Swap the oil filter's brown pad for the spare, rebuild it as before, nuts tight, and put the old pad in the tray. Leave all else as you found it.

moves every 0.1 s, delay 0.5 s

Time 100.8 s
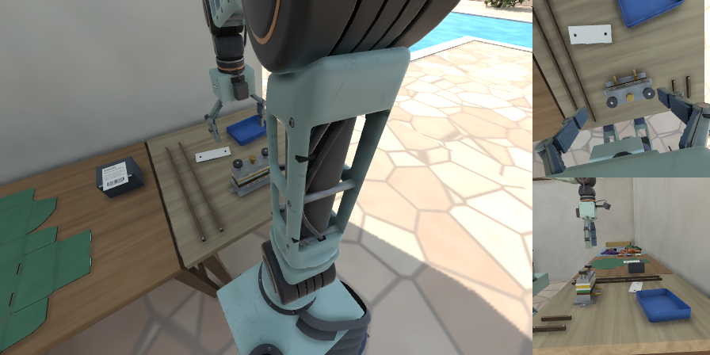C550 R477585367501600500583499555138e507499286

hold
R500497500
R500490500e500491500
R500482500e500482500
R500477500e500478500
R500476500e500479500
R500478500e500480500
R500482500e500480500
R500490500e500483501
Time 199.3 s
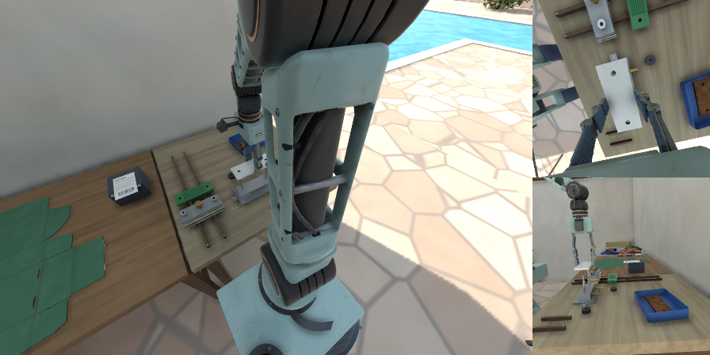C550 R485614363500600500446500584057e505500289

R500506500
R500505500
R500504500
R500505500
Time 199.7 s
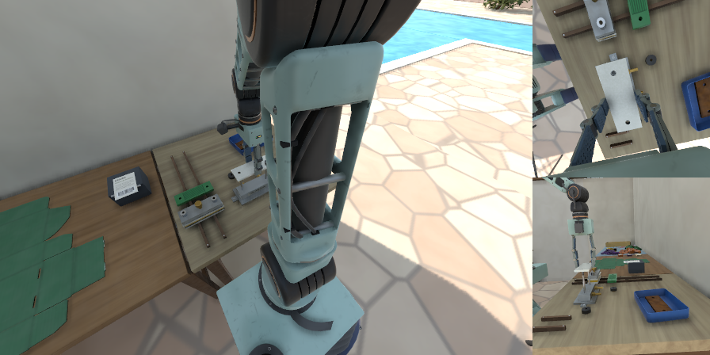C550 R485616363500600500446500584057e505500290

R500505500
R500505500
R500505500
R500504500
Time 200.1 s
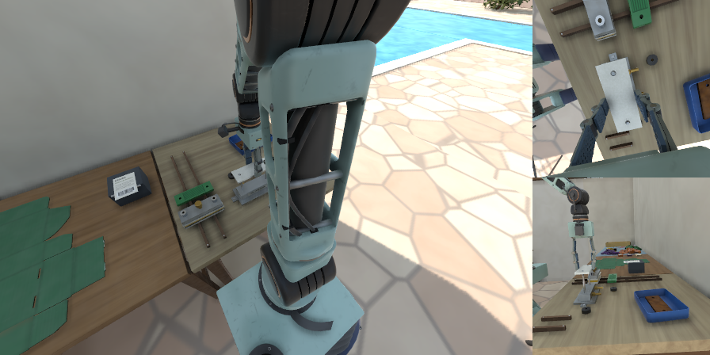C550 R485619363500600500446500584057e504500292

hold
hold
R500500500
hold
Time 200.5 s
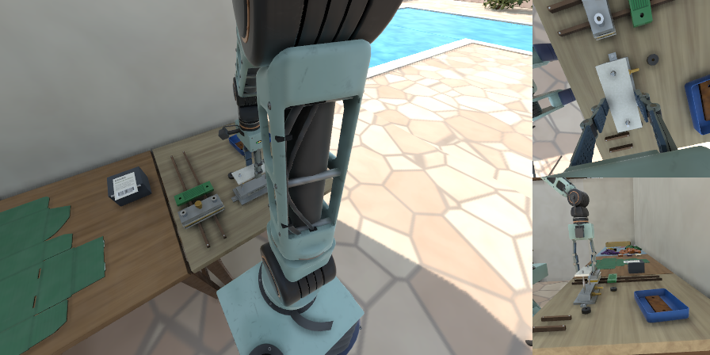C550 R485621363500600500446500584057e504501293

R500506500
R500517500
R500527500
R500531500
R500531500
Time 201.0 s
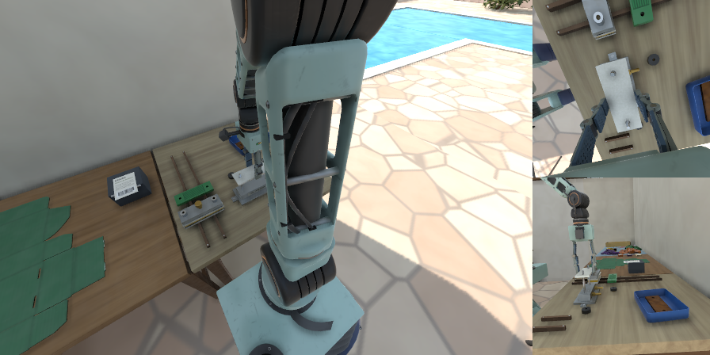C550 R485622363500600500446500584057e503501293

R500525500
R500517500
hold
hold
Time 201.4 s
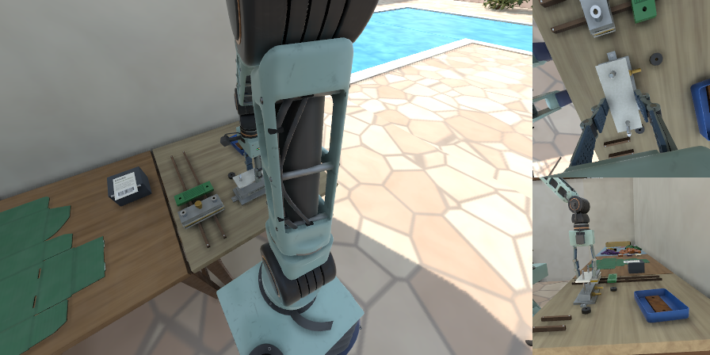C550 R485628363500600500446500584057e502502297

R500501500
R500503500
R500500500
hold
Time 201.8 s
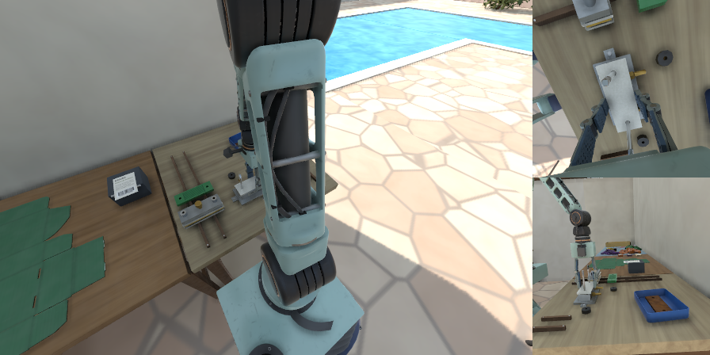C550 R485640363500600500445500584057e498505305

hold
hold
hold
hold
R500500500500500500518
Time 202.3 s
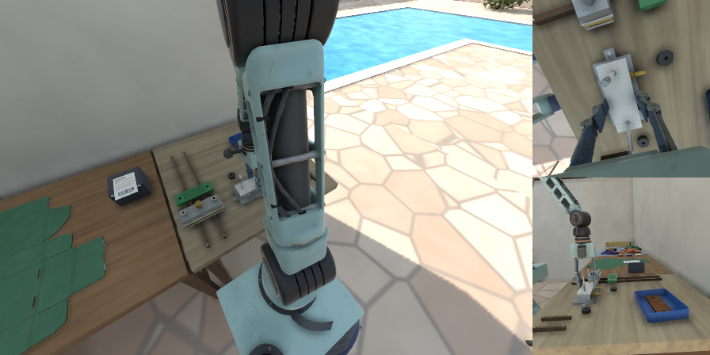C550 R485640363500600500445500584057e498505305

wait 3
R500499500
R500490500
R500477500
R500462500
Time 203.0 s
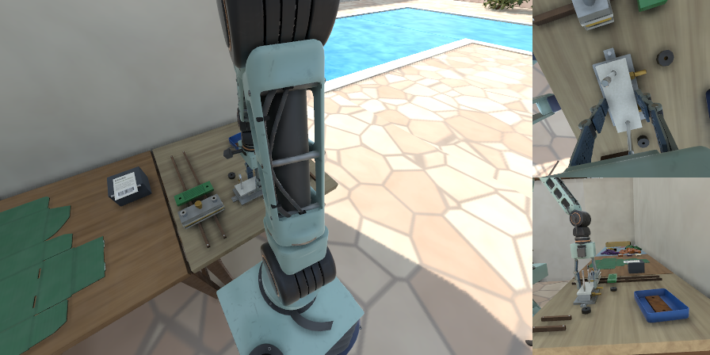C550 R485640363500600500445500584066e498505305

R500451500
R496451500
R490457499
R474468497
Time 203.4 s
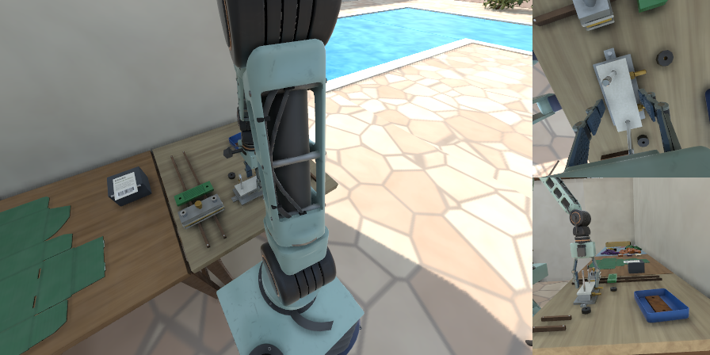C550 R485638363500600500445500584075e499504303

R458479494
R446490492
R442497492
R440500492
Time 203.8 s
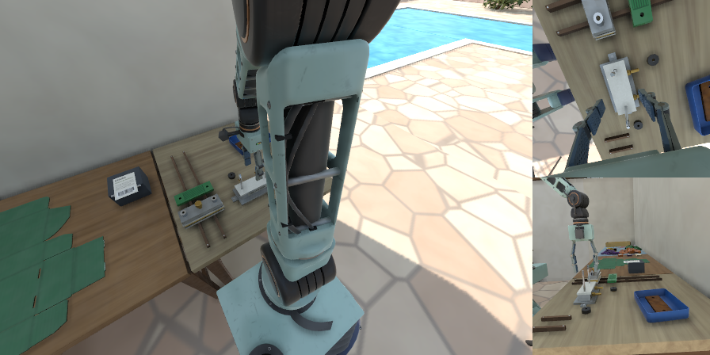C550 R485619363499600501446499584075e504500292

R439501492
R441506492
R442513492
R449524493
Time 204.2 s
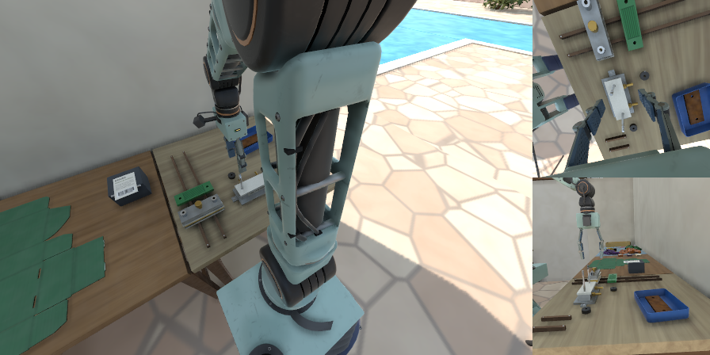C550 R468609361500600500446500584075e503500289

R460534494
R476543497
R490548499
R498542500500500501500
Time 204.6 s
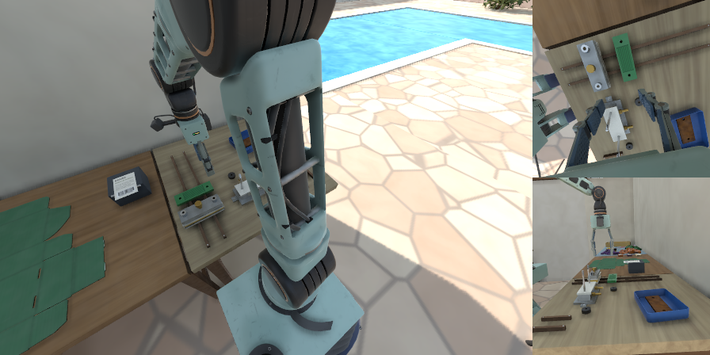C550 R442609357500600500446500584075e493503295

R501530500
R501515501
R501506500
R501501500500500500500
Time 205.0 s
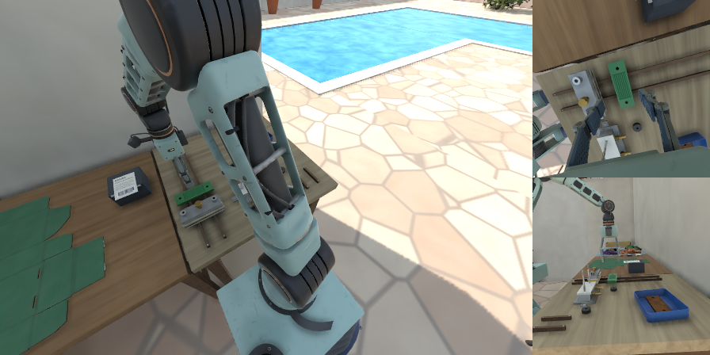C550 R425621354500600500446500584075e480509303

hold
hold
R500509500
R500518500
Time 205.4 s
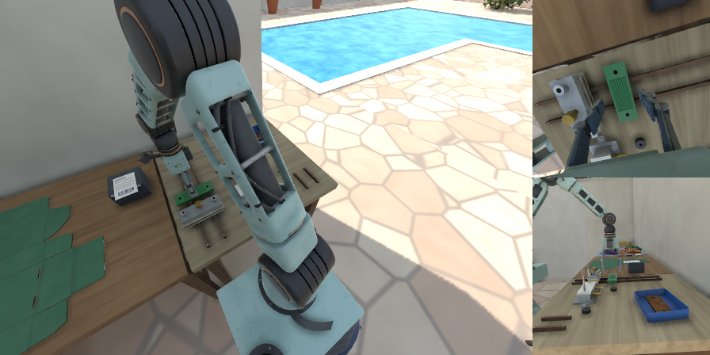C550 R423637354500600500446500584075e476513308

R500520501e490508505
R501516501
R500509500
hold
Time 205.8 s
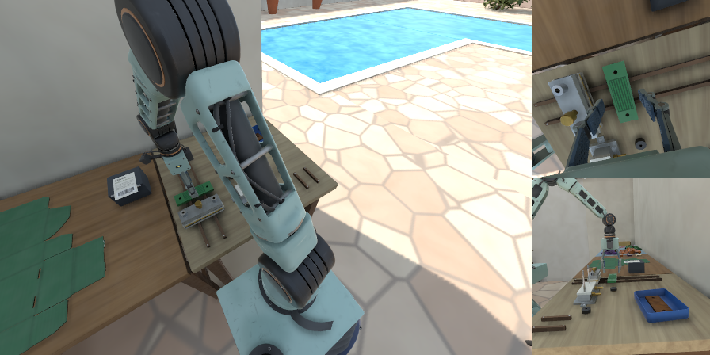C550 R423638354500600500446500584075e476513308

R500501500
hold
hold
hold
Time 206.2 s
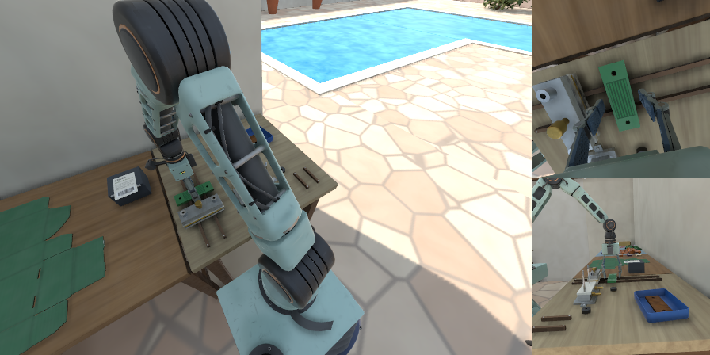C550 R424646354500600500445500584075e472516310

R500499500500500500469
hold
R500500500
hold
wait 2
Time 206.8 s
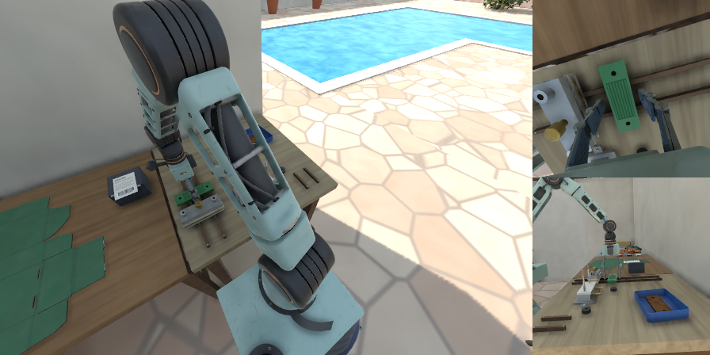C550 R423646354500600500445500584075e472517311

R500493500
R500480500500500500494
R500463500
R500449500
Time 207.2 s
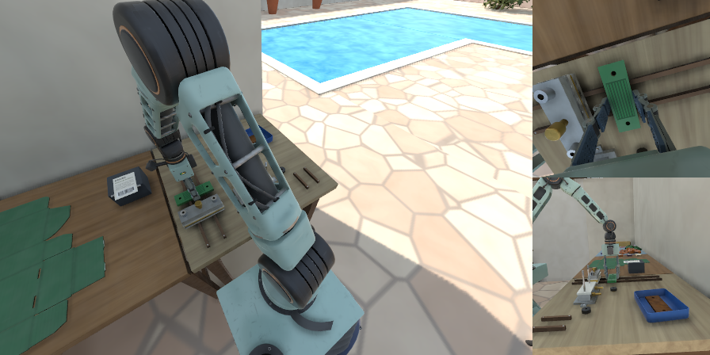C550 R423646354500600500445500584049e472516311

R504444501
R512447501
R525459503
R540474505
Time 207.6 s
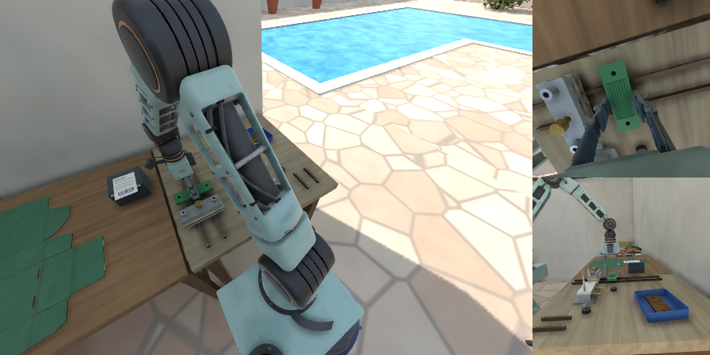C550 R424642354500600500445500584049e474515309

R552488507
R560497509
R562502509
R563503508
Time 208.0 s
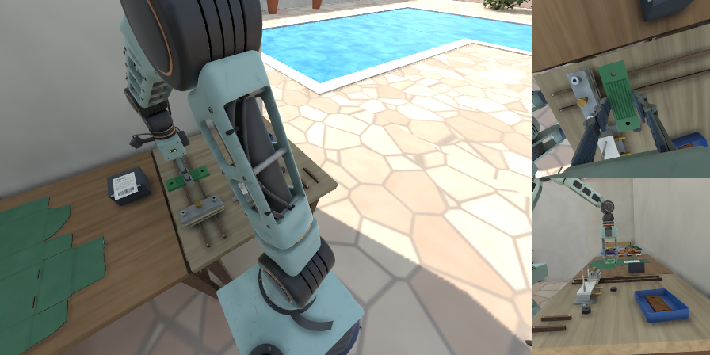C550 R426619354499600500446499584049e483507301

R562502508
R558502508
R549502507
R536501505
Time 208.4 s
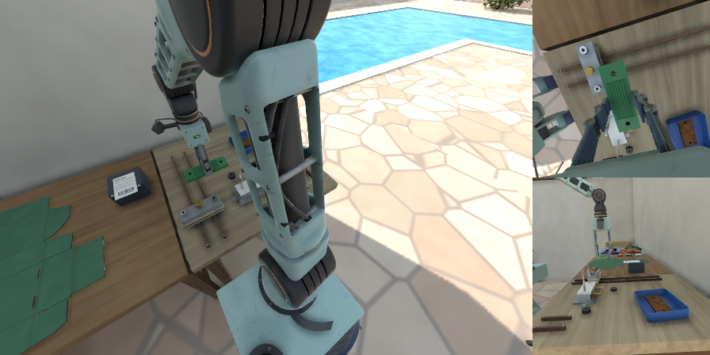C550 R447612358499600500446499584049e495502295

R521501503
hold
R501500501
hold
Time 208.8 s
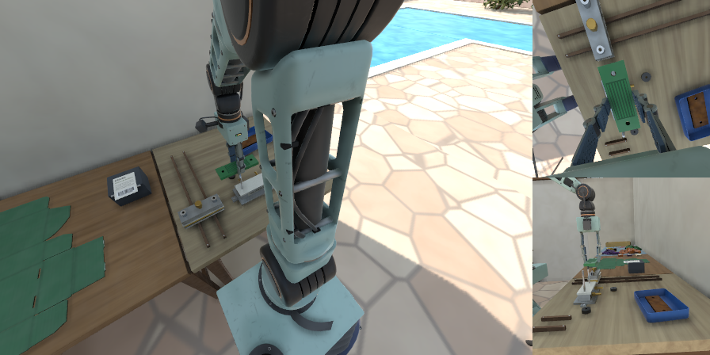C550 R471613361499600500446500584049e504500290

R500499500
hold
hold
hold
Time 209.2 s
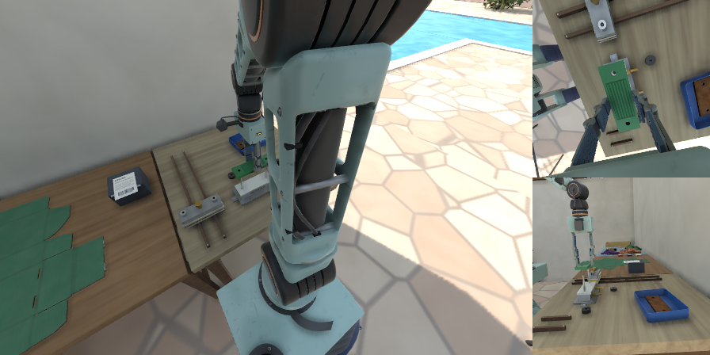C550 R485613363500600500446500584049e506500289

R500501500
R500503500
R500505500
R500505500
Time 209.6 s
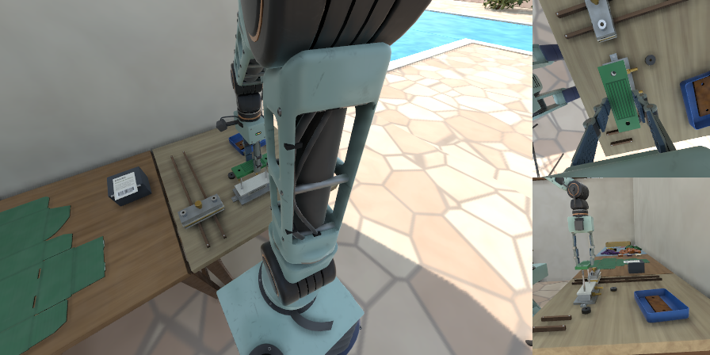C550 R485613363500600500446500584049e506500289

R500505500
R500505500
R500505500
R500505500
R500505500
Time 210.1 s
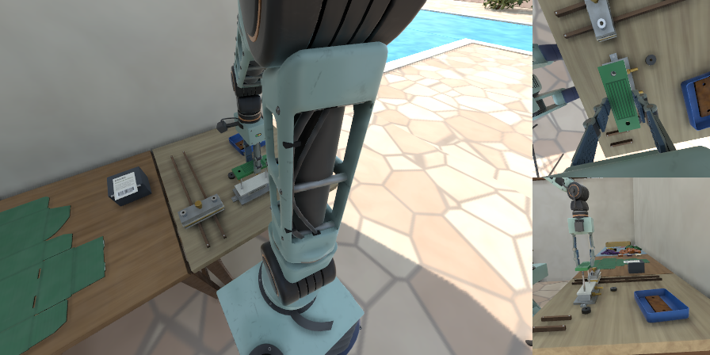C550 R485615363500600500446500584049e505500290

R500505500
R500505499
R500505500
R500504500
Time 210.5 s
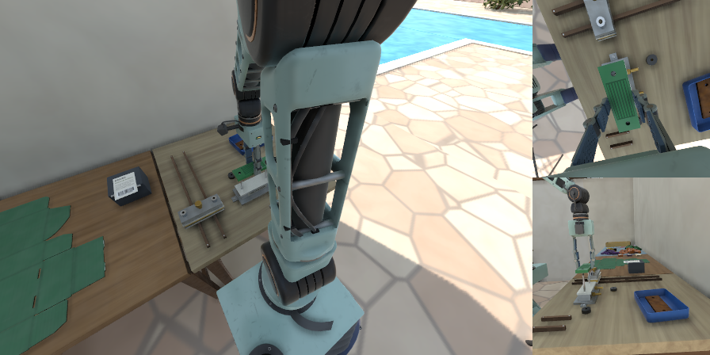C550 R485617363500600500446500584049e505500291

R500504500
R500504500
hold
hold
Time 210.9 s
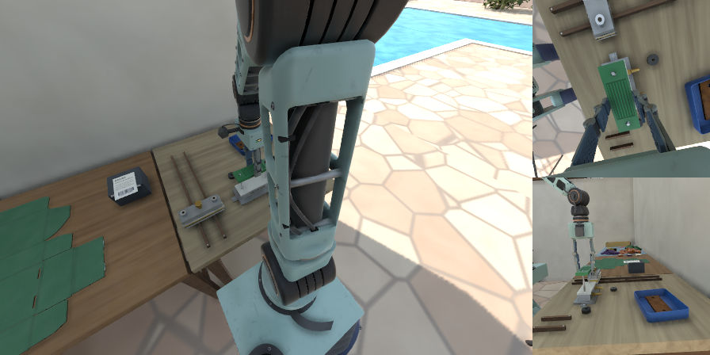C550 R485619363500600500446500584049e504500292

hold
R500510500
R500521500
R500527500
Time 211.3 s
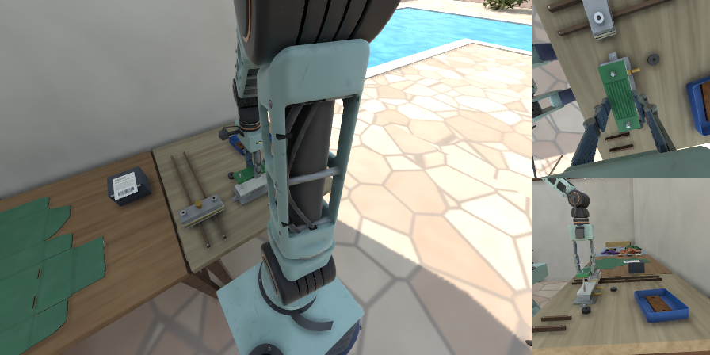C550 R485621363500600500446500584049e504501293

R500527500
R500525500
R500520500
R500511500
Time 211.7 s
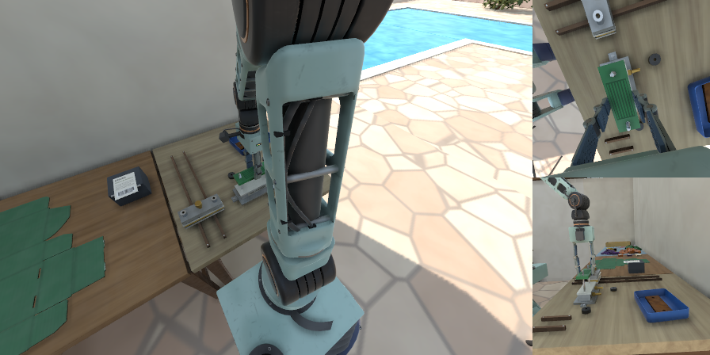C550 R485624363500600500446500584049e503501295

hold
hold
R500500500
hold
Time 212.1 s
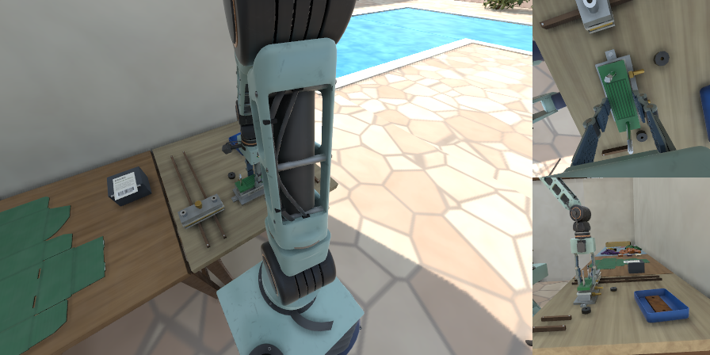C550 R485636363500600499445501584049e500503302

hold
hold
R500500500500500500526
hold
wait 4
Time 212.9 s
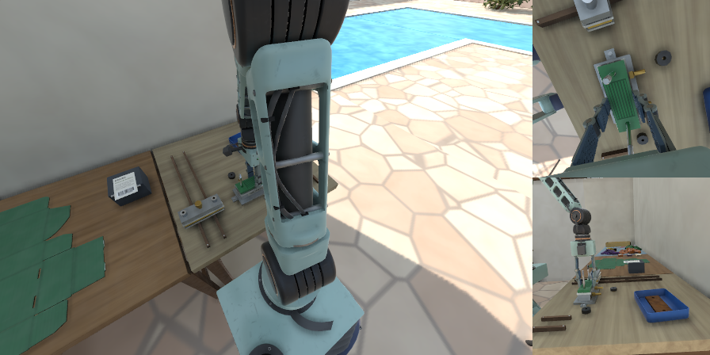C550 R485637363500600500445500584049e500504304

R500495500
R500483500
R500469500
R500455500
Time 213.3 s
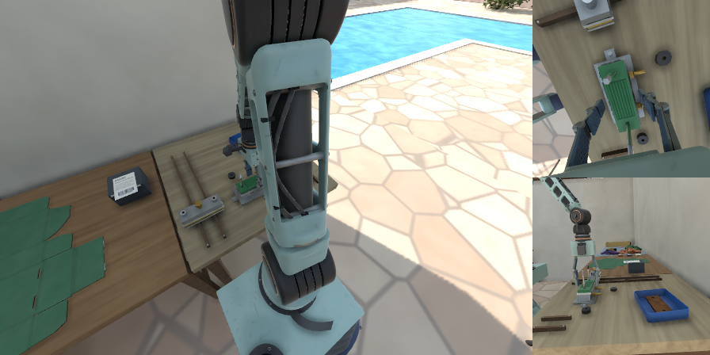C550 R485637363500600500446500584075e500504304

R497450498500499500500
R490457493
R479468486
R464480477
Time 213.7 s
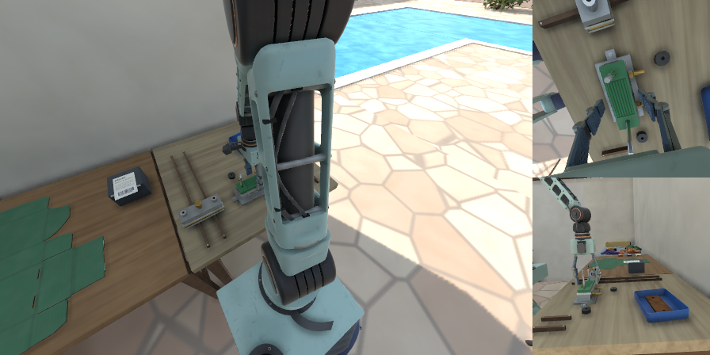C550 R485634363500600500446500584075e501503301

R453490470
R447496467
R448501467
R448505466
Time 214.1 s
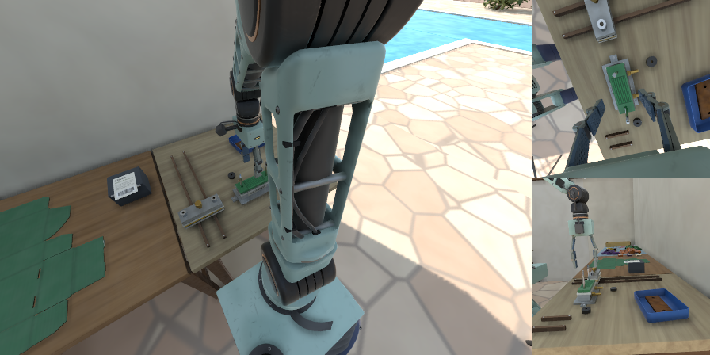C550 R483614362500600500445500583075e506500289

R449511467
R455520472
R465526479
R480527488
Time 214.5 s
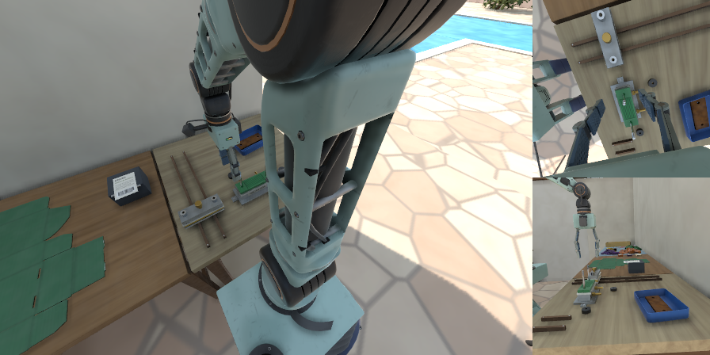C550 R464608350500600501445500583075e506499282

R492521495
R498511499
hold
hold
